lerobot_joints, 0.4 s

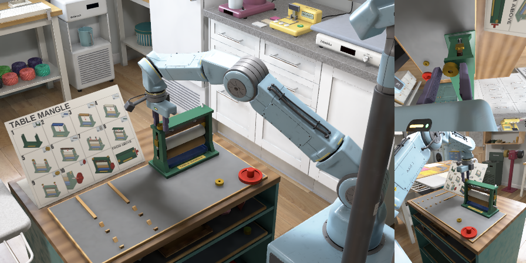R joints -25 51 -12 56 -16 88 74, 680 226 203, 1 0 -100, 100 8 1, 36. Torso joints 545. Base. Camera -486 949 1005, 68 -51 -52, -61 -79 -2
{"j1.pos": -25.3, "j2.pos": 50.7, "j3.pos": -12.3, "j4.pos": 55.6, "j5.pos": -16.1, "j6.pos": 88.3, "j7.pos": 74.1, "grip.pos": 50, "t1.pos": 545.5, "forward.pos": 0.0, "left.pos": 0.0, "turn_left.pos": 0.0}

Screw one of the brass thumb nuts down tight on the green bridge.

{"j1.pos": -21.7, "j2.pos": 49.9, "j3.pos": -0.9, "j4.pos": 56.3, "j5.pos": -25.0, "j6.pos": 87.7, "j7.pos": 28.5, "grip.pos": 50, "t1.pos": 545.5, "forward.pos": 0.0, "left.pos": -0.1, "turn_left.pos": 0.0}
